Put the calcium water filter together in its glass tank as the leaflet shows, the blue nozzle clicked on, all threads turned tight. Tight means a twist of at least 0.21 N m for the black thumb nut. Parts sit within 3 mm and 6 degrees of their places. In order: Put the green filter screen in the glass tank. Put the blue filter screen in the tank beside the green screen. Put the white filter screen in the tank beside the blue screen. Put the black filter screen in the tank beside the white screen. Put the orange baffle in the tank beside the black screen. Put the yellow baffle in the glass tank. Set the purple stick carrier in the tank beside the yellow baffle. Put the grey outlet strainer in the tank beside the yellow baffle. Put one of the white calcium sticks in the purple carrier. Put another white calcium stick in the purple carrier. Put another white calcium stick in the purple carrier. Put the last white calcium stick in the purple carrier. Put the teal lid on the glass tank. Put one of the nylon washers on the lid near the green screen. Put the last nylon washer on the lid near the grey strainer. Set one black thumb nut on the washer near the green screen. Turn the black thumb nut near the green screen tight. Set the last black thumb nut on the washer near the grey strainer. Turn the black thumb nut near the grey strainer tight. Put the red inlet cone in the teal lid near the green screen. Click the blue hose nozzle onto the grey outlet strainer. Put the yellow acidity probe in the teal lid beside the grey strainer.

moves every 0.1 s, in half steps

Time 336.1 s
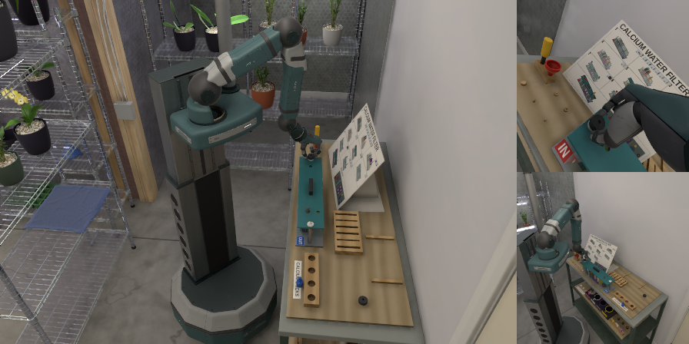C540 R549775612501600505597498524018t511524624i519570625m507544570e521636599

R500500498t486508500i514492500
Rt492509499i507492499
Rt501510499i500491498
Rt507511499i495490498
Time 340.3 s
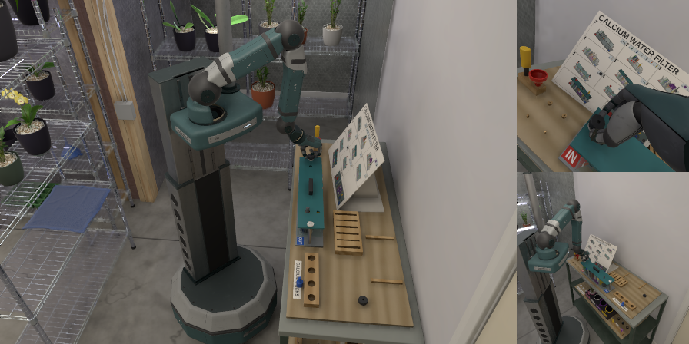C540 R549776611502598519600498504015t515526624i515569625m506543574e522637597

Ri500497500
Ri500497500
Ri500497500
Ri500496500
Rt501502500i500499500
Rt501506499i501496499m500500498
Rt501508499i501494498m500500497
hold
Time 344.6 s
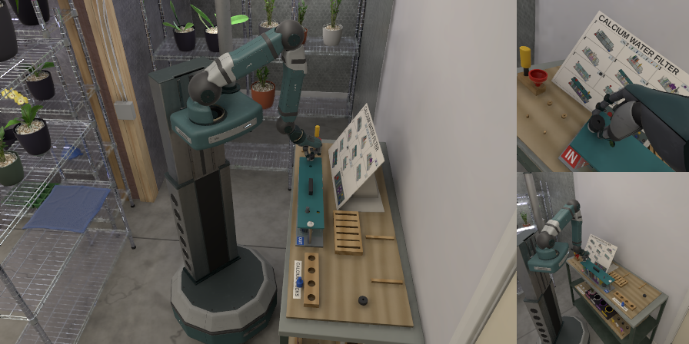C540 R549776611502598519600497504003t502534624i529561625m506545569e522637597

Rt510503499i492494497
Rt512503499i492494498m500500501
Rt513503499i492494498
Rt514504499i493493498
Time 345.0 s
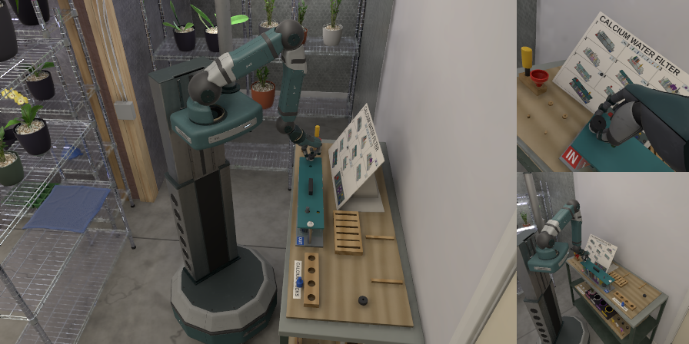C540 R549776612502598519600497505008t503531623i522565626m506545570e522637598

Rt514505499i494492497
Rt510496501i496501499
Rt508493501i497503500
Rt508492501i499505500
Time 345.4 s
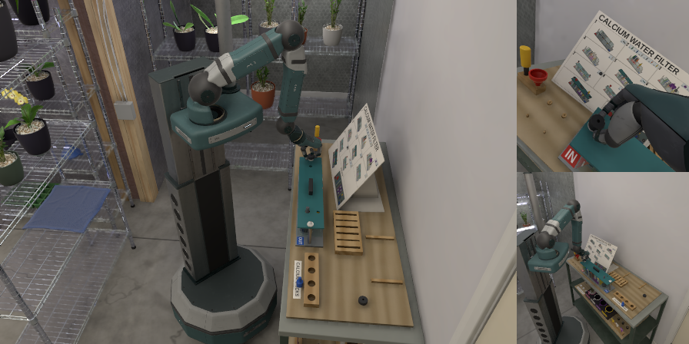C540 R549776611502598519600497504012t509528623i516566625m506545570e522637597

R500500500t501496500i502503500
Rt492499500i508500500
R500500498t486504500i514496500
Rt485507500i515493500
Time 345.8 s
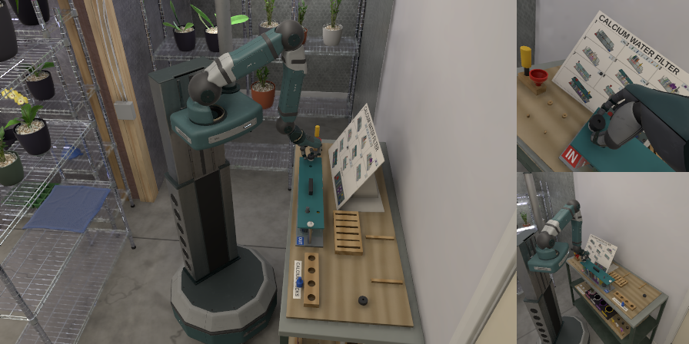C540 R549776611502598519600498504018t507524624i523569625m506545570e522637597

Rt490509500i509492499
Rt498509500i501491499
Rt505511499i495490498
Rt508510499i494490498
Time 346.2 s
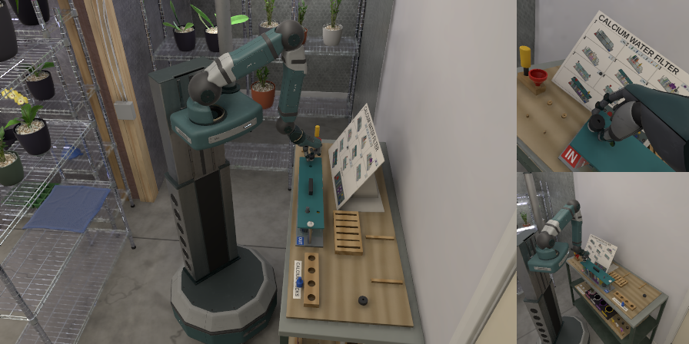C540 R549776611502598519600497504004t500534624i531561625m506545570e522637597

Rt508505500i495492498
Ri495493498
Rt508503499i494493497
Rt509502499i493494497
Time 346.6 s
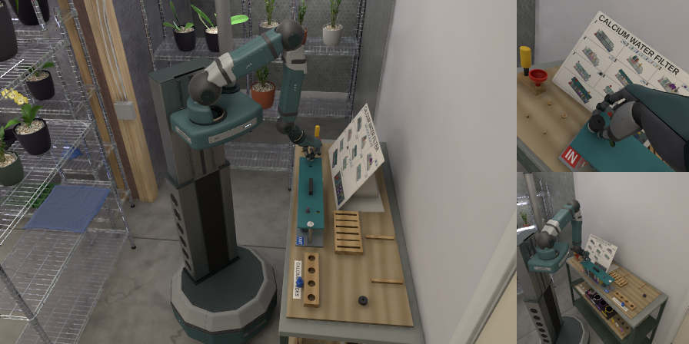C540 R549776611502598519600497504003t501535624i528561626m506545570e522637597

Rt511502499i492494497
Rt513503499i492494497
Rt514504499i493493497
Rt514505499i494491497
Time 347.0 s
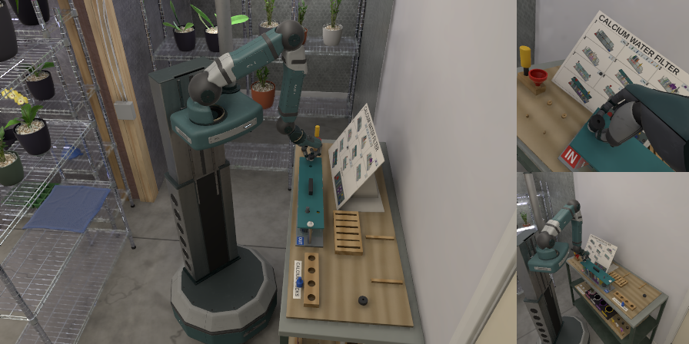C540 R549776611502598519600497504008t505532623i520565625m506545570e522637597

Rt513505499
R498498502t509503499i498494498
R498498502t509496500i499500499
Rt509492501i499505500
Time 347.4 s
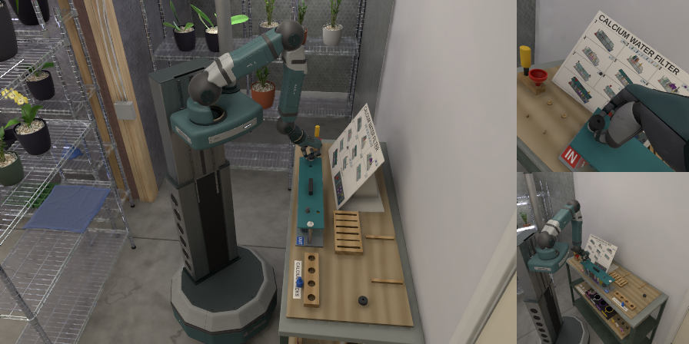C540 R549776611502598519600497504011t507529623i516565625m506545570e522637597

Rt508493501
hold
hold
R500500498
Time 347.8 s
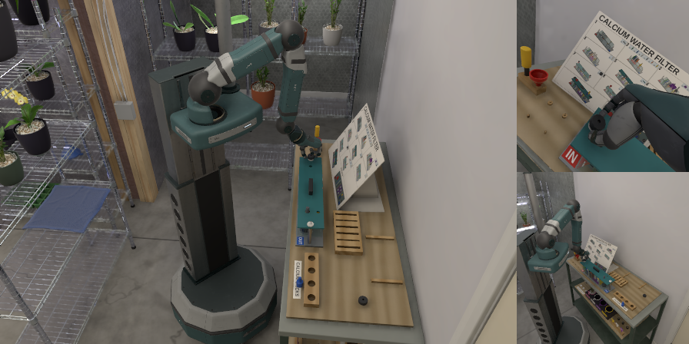C540 R549776611502598519600498504019t515523624i515570625m506545570e522637597

R500500498
Rm500500502
Ri500501501
Rm500500502
R500500500498498500500i500501500m500500502
R500500502494492500500
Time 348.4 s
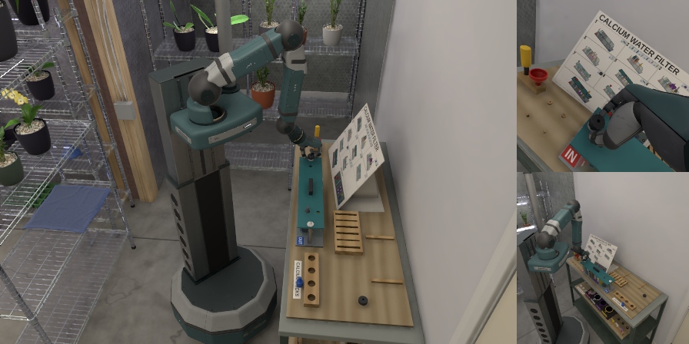C540 R549776611501598518600498505020t515522624i515571625m506544572e522637597

R500498502490486498500
R500498502488484498500m500499501
R500500502490486500500
R500500502494492500500m500499501
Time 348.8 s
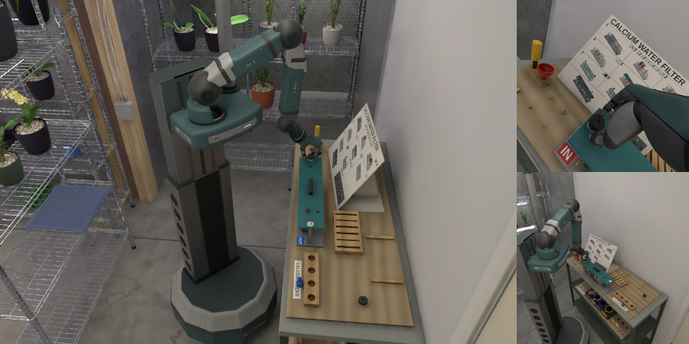C540 R549776611501599510599497516020t515522624i515571625m506544574e522636598

hold
hold
Rt500504500i500496500
hold
hold
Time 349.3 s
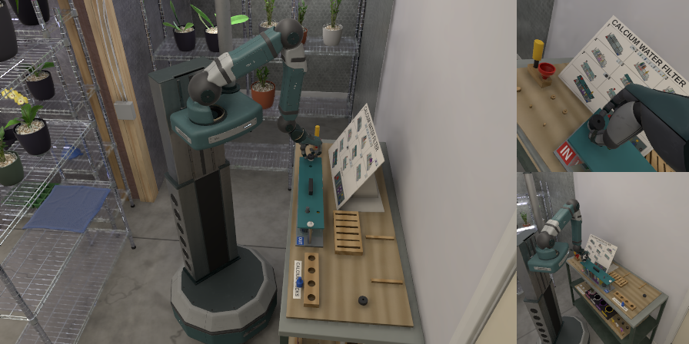C540 R549776611501599510599497516016t515525624i515569625m507543574e522636598

Rt500503500i500496500
Ri500496500
Rt500498500
Rt500501500i500498500
Rt500506499i500495498m500500497
Ri501494498
Rt500508499i501492498m500500497
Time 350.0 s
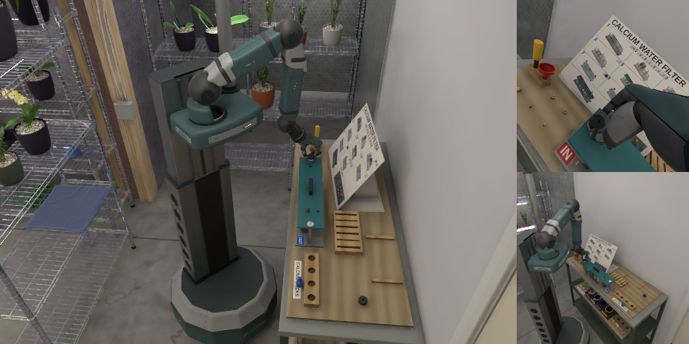C540 R549776611501599510599497516013t515527624i515566625m507543572e522636598

Rm500500497
Rm500500497
Rm500500497
Rm500500497
hold
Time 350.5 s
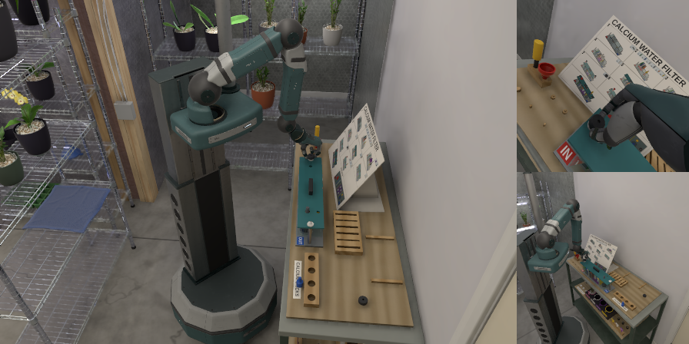C540 R549776611501599510599497516012t515527624i515566625m507543568e522636598

Rm500500497
hold
Rm500500497
hold
hold
Rm500501499
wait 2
Rt501505499i501495499m500499501
Rt500497500i500503500m500499502
Rt499495500i501505500m500499503
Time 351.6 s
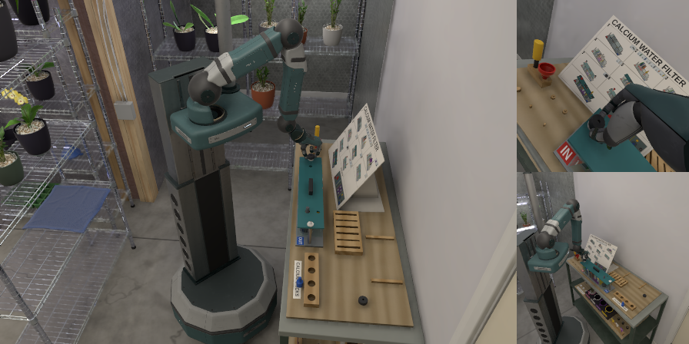C540 R549776611501599510599497516013t515527624i515566625m507543564e522636598

Rt494496500i506503500m500500503
Rt487501500i512499500m500500503
Rt484506500i515494500
Rt487509500i512492500m500500502
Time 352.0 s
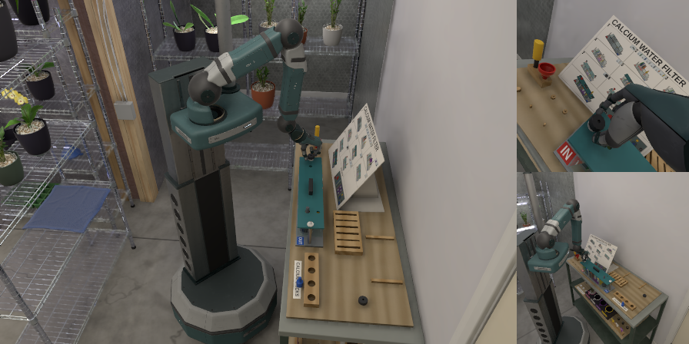C540 R549776611501599510599497516015t504525625i527567625m507543567e522636598

Rt495509500i505492500
Rt503510500i497491499m500500502
Rt508510499i494490497
Rt508506500i494492498
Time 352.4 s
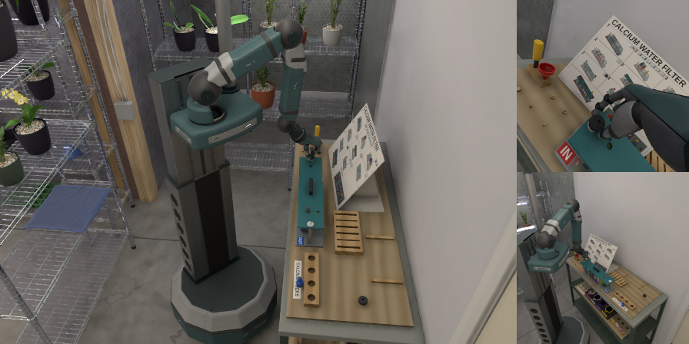C540 R549776611501599510599497516002t500535625i530560625m507543569e522636598

Rt508504500i495493498
Rt508504500i494494498
Rt510503499i494494497
Rt511503498i492495497
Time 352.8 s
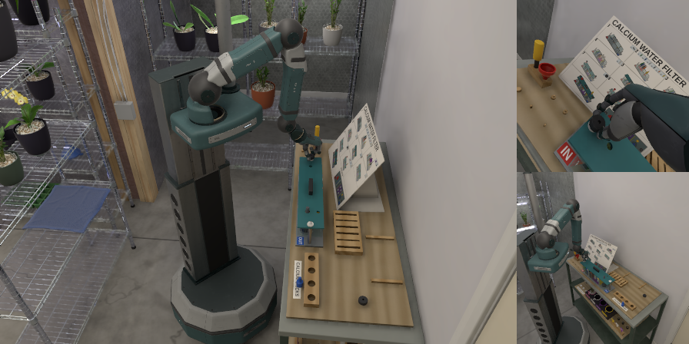C540 R549776612501599510599497516005t502533624i527562626m507543569e522636598

Rt513503498i492494497m500500501
Rt513505498i492494497
Rt514506499i493492498
Rt514507499
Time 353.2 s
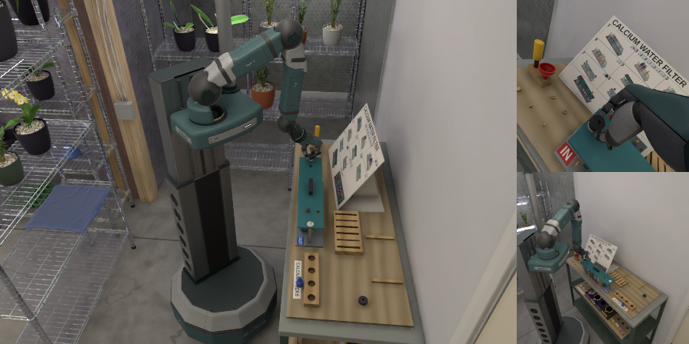C540 R549776612501599510599497516009t506530623i518565625m507543570e522636598

Rt510497501i497501500
Rt509494501i499504500
Rt508493501i499505500
Rt500496500i502503500
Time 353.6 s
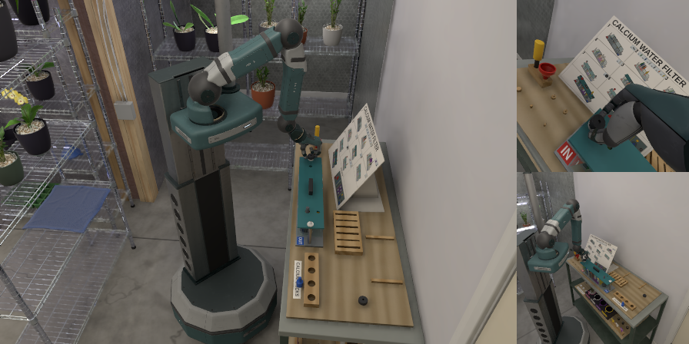C540 R549776612501599510599497516017t516524625i515569626m507543570e522636598

Rt490500500i509500500
Rt484505500i515496500
Rt484508500i516493500
Rt491509499i509492499
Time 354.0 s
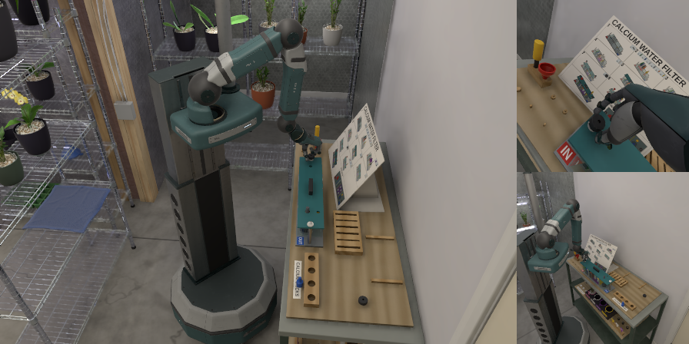C540 R549776611501599510599497516013t502526625i529566626m507543570e522636598

Rt500510499i501491498
Rt506511499i495490498
Rt508509500i494490498
Rt507505500i494493498
Rt508504500
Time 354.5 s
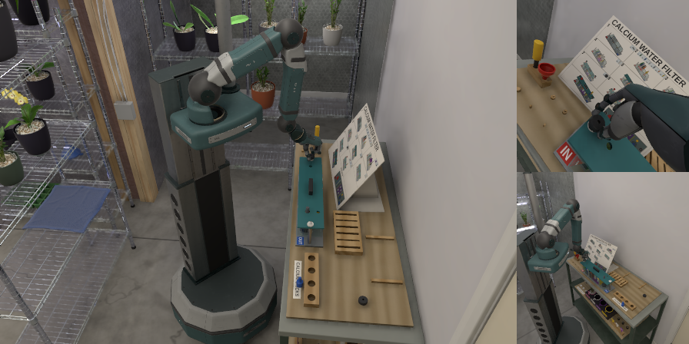C540 R549776611501599510599497516002t501534625i530560625m507543570e522636598

Rt509503499i494494497
Rt511503499i493495498
Rt512503499i492495498
Rt513504498i492494497
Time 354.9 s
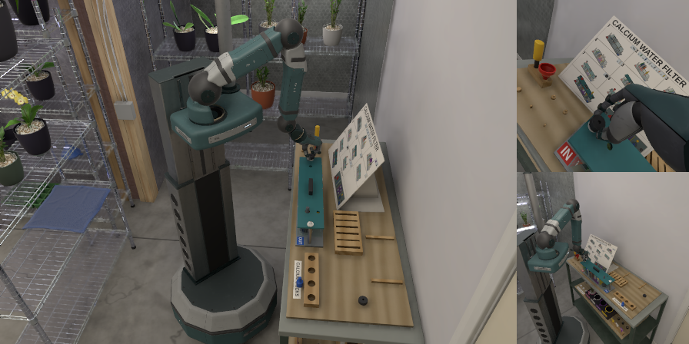C540 R549776612501599510599497516006t504532624i525563626m507543570e522636598

Rt513505498i492493497
Rt514506498
hold
Rt509503500i499495499
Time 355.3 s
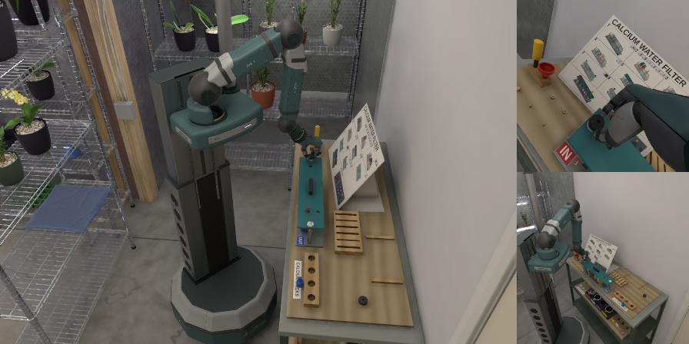C540 R549776611501599510599497516009t508530623i516565625m507543570e522636598

Rt508497501i499502500
Rt509493501i499505500
Rt508494501
Rt503497500
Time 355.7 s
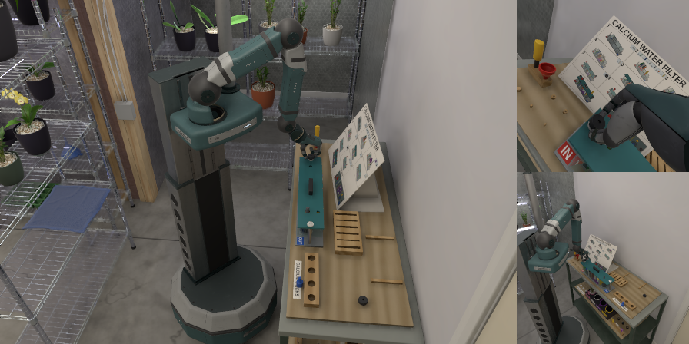C540 R549776612501599510599497516017t517524624i515569625m507543570e522636598

Rt499498500
hold
Rt500501500
Rt499500500i500501500m500500502
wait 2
R500500500492488498500m499500502
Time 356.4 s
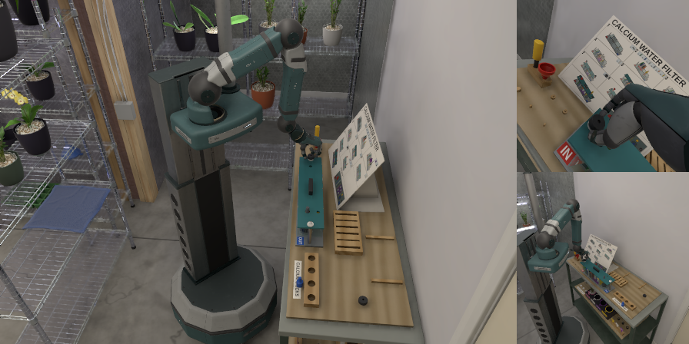C540 R549776611501600510599497517019t515523624i515571625m507543572e522636598

R500500502484476496500
R500500504480472496500m500500502
R498498504480472496500
R498498504480470494500
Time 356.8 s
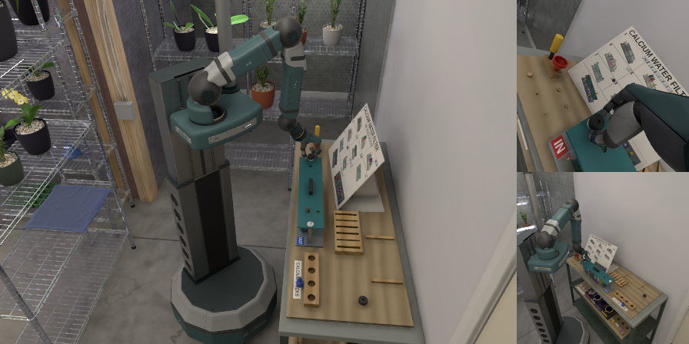C540 R549776611504600496593498537019t515523624i515571625m507543574e521636599

R498500504480470492500
R498500504482472490500
R498500504482472490500
R496500502482472488500
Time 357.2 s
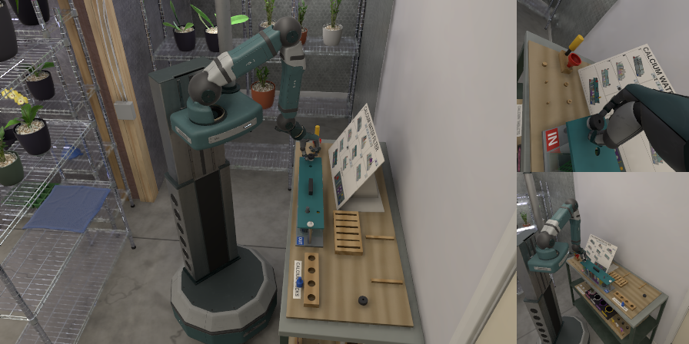C540 R549776612512598485585497553019t515523624i515571625m507543574e521636601

R496502502482472488500
R496502502482472486500
R496502504482472484500
R494502502482474484500
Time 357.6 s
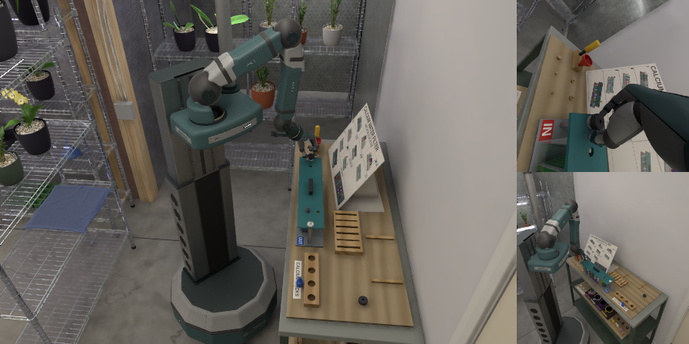C540 R549776612528593476570497572019t515523624i515571625m507543574e521638603

R494500502484476484500
R496500500490484488500
hold
R500500500
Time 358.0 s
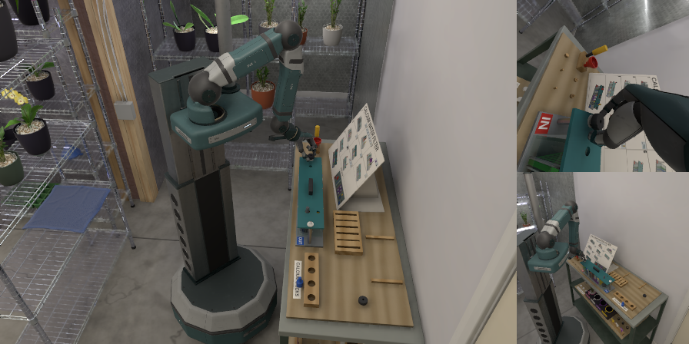C540 R548776612537589473563497578019t515523624i515571625m507543574e522640604

Rt500505500i500496500
hold
Ri500496500
R500500500t500504500i500498500
Rt499504500i500501500
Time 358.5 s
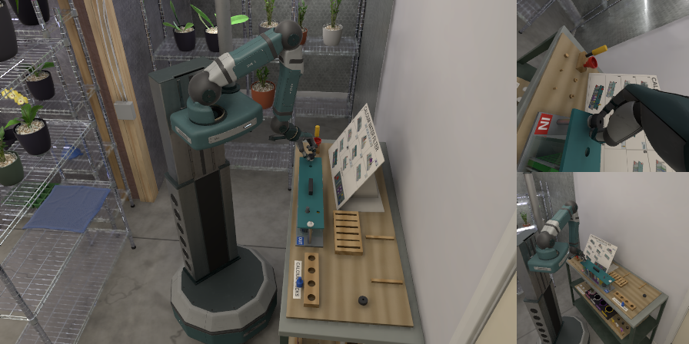C540 R548776612537589473563497578013t515527624i515568625m507543574e521640604

Rt499500500i500499500
Rt501510497i502489497m500500499
Rt502520493i503478493m500500497
R500500500500502502500t503527490i504472490
R502498498508510508500i504474491m500500497
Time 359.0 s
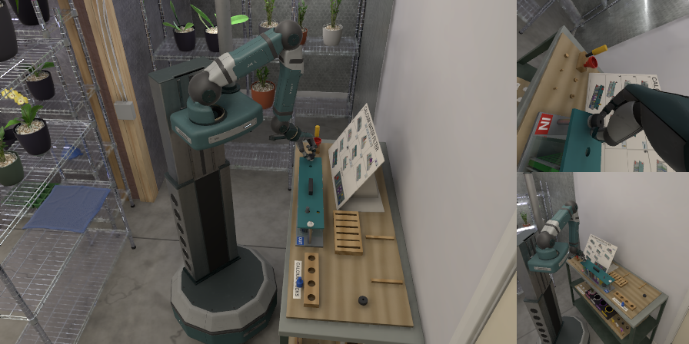C540 R548776612535590474564498577010t515530624i515566625m507543572e521640604

R504498498514520514500t503526490i505474490m500500497
R504498498518526516500t503527490m500500497
R504498496518528516500m500500497
R502498496518528516500m500500497
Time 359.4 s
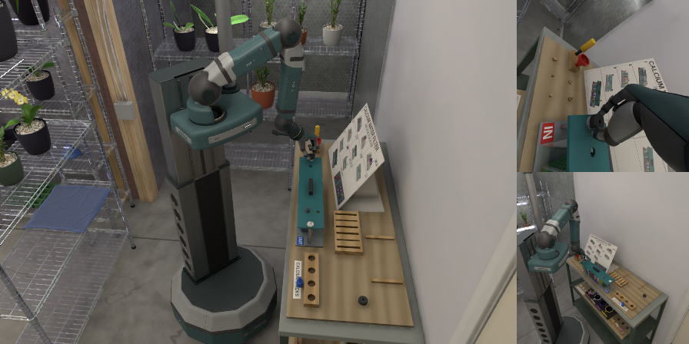C540 R549776612522595479575497566010t514529624i519565625m507543568e521637602

R502500498518528514500
R502500496518530514500t506527489i500475490m500500497
R502498494518530512500t508528489m500500497
R502500494518530510500
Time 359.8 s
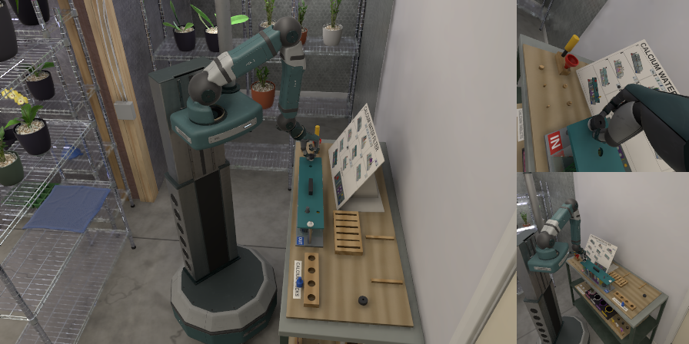C540 R549776612508599490589497546010t509529624i515565624m507543565e521636601

R502498492520530508500t511528490i504476492m500501498
R502498490520530508500
R502500490520530506500t514528489i504476491
R500500490520530506500
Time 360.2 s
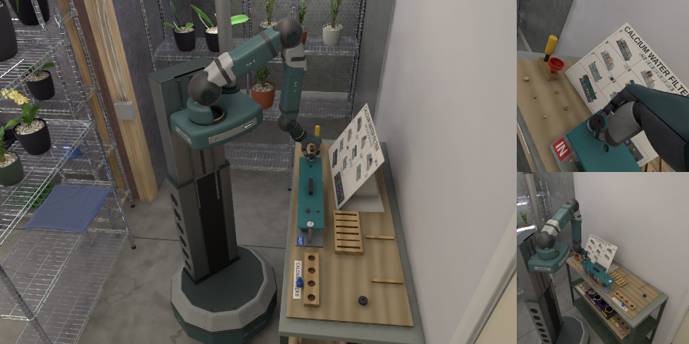C540 R549776611502600503596497526008t510531623i515565625m507544563e521636599

R500500494520530504500
R500500498520528502500t513526490m500501500
R498500498520528502500
R498500498522528502500t515525490
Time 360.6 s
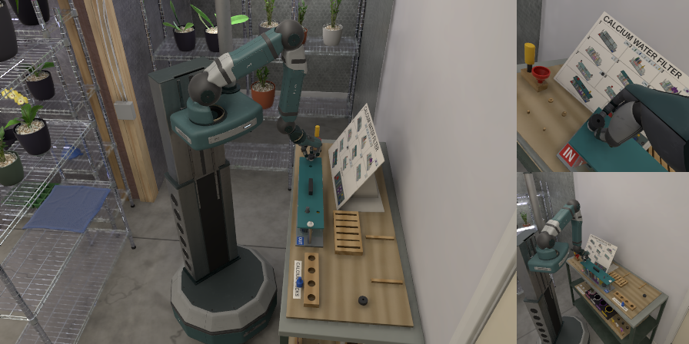C540 R549776611501598518600498506008t508532623i515565625m507545563e522637598

R498500498522526500500
R498500500514518498500t518525490
R500500500t515519494i503482494
Rt506506499i501494498
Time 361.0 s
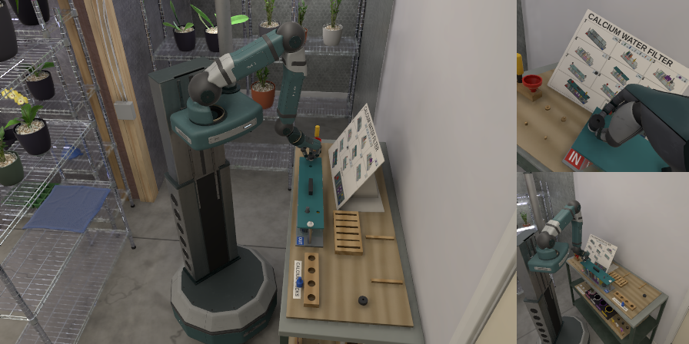C540 R549776611504597525600497496007t507533622i515565625m507545563e523639597

Rt500498500i500501500
Rt501496500i500503500
Rt502494500i500504500
R500500498t507491501i500506500m500499505
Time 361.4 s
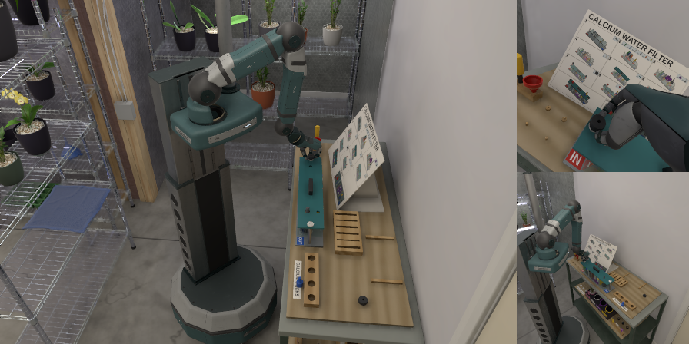C540 R549776611504597525600497496014t506528622i515569625m507545563e523639597

Rt510491502m500500506
Rt509494502i500501500m500500506
Rt504498501m499500506
Rm499499505
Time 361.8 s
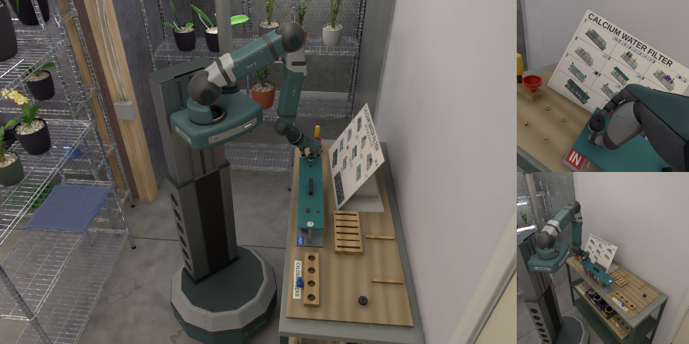C540 R549776611504597525600497496022t515521624i515572625m506544571e523639597

R500500500t500502500
Rt500501500m500500502
hold
R500498500m500500501
R500484500
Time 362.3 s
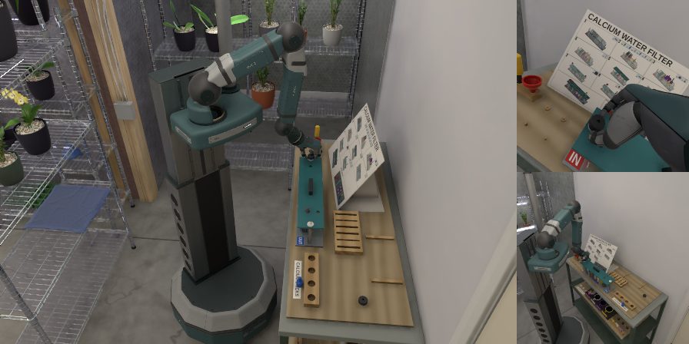C540 R549776611504597525600497496020t515522624i515572625m506544574e523639597

R500470500
R500464500
R498464498
R500456496
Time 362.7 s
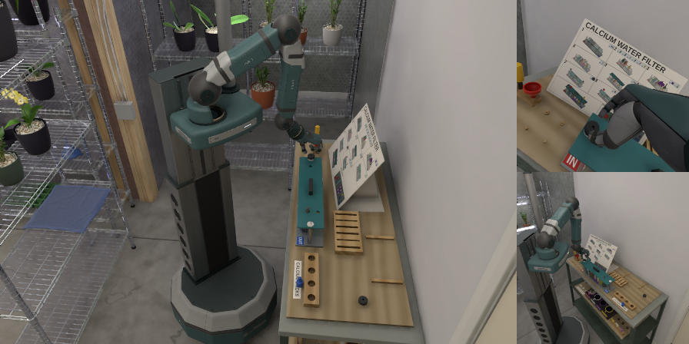C540 R549768611504597525600497495020t515522624i515572625m506543574e520632596

R502450490500502500500t500495500i500505500
R505464464498508500500
R509486436498514500500
R516506410496520502500
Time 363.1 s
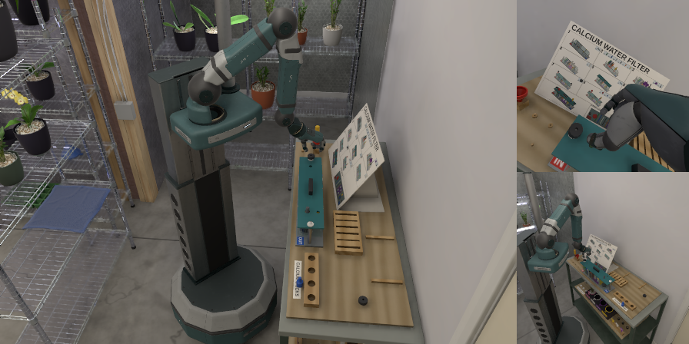C540 R550762602506597524599497488027t515518624i515576625m506544574e516625590

R518516394494524502500
R518520388494524500500
R519520386494524500500
R519520386494524500500
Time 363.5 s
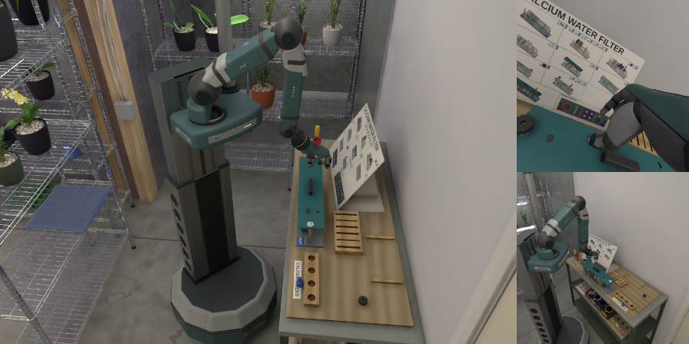C540 R555766580509598519596497471028t515517624i515576625m506544574e520628576

R517520384494524502500
R519520384494522502500
R519520384494520502500
R517520384494520502500
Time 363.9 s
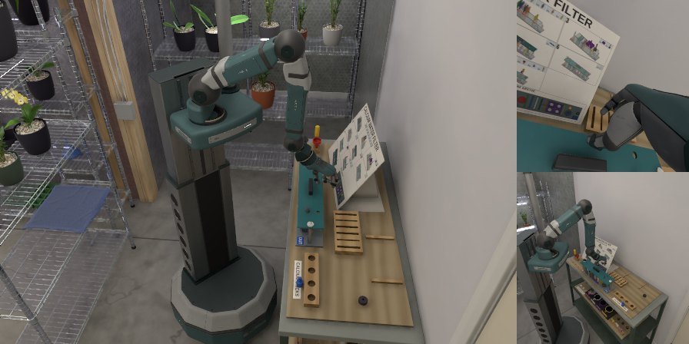C540 R559771556510599514590497457028t515517624i515576625m506544574e521632561

R517520384494520502500
R517520384494518502500
R517520384494516502500
R517518384494516502500
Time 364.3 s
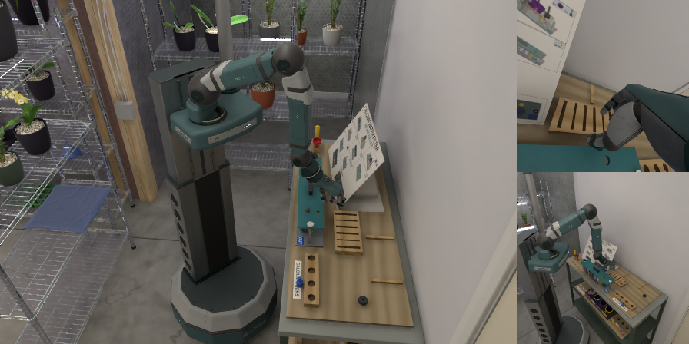C540 R563775533510599509584497446028t515517624i515576625m506544574e519637548

R517518384496516502500
R517518386496514504500
R517520386494512504500
R519520386494510502500
